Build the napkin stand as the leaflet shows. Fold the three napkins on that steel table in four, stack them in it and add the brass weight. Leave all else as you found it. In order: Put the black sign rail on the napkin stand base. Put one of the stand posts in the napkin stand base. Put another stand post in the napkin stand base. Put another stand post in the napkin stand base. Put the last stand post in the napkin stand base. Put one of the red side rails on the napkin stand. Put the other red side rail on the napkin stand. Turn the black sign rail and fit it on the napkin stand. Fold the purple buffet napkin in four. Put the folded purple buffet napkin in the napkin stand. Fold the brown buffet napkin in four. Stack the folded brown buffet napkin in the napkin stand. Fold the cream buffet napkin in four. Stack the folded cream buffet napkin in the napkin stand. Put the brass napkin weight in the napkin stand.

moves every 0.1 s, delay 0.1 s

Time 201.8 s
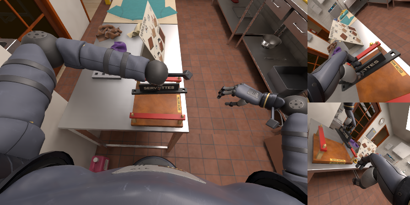C560 R581631326469591528433458561034t515522625i524571626m506572625r490540566l479539560e603621226 L505625342500600500496500400004t515465624i524446625m506446626r490458556l478458551e424562324 E505560

hold
L498500500500503500500
L496500500500505500500
L494499501501508500500
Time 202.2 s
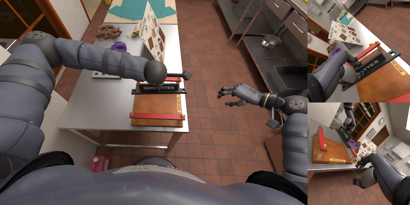C560 R581631326469591528433458561034t515522625i524571626m506572625r490540566l479539560e603621226 L504625342500600500494500400004t515465624i524446625m506446626r490458556l478458551e423562324 E505560

L492499501501510500500e484494496
L491499501500511500500e482493495
L491498502500511500500e481495494
L492499502500511500500e481496494
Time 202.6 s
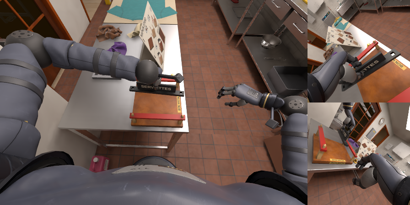C560 R581632326469591528433458561034t515522625i524571626m506572625r490540566l479539560e603621226 L501625343500600500479500402004t515465624i524446625m506446626r490458556l478458551e417561322 E505560

L492499501500511500500e483495494
L492499501500511500500e484494494
L491499502500511500500
L491499501500511499500
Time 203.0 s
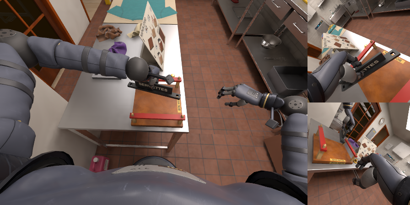C560 R581632326469591528433458561034t515522625i524571626m506572625r490540566l479539560e603621226 L497625343500600500463500407004t515465624i524446625m506446626r490458556l478458551e410559320 E505560

L492499501500511499500
L492499501500510500500
L492499502500510500500
L492499501500511500500
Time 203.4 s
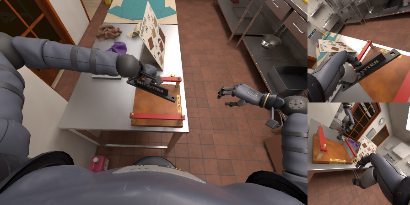C560 R581632326469591528433458561034t515522625i524571626m506572625r490540566l479539560e603621226 L494624344500600500448501414004t515465624i524446625m506446626r490458556l478458551e403557317 E505560

L491499501500511500500
L491499502500511500500
L492499502500511500500
L492499501500511500500
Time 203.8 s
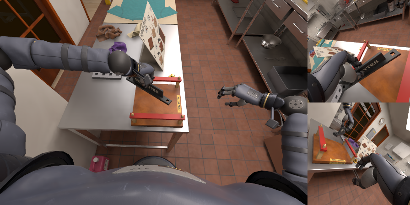C560 R581632326469591528433458561034t515522625i524571626m506572625r490540566l479539560e603621226 L490624345500600500434500424004t515465624i524446625m506446626r490458556l478458551e397556313 E505560

L492499501500511500500
L491499501500511500500e492490494
L491499501500511500500
L492499501500511500500
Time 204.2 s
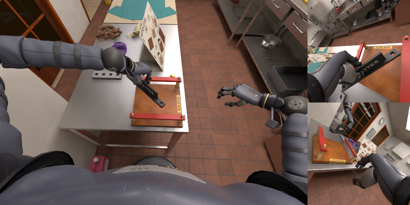C560 R581632326469591528433458561034t515522625i524571626m506572625r490540566l479539560e603621226 L487625345500600500424500435004t515465624i524446625m506446626r490458556l478458551e393553311 E505560

L492500501500511500500
L492500500500510500500
L493500500501510500500i500503500m500504498r500499500
L494500500501511499500
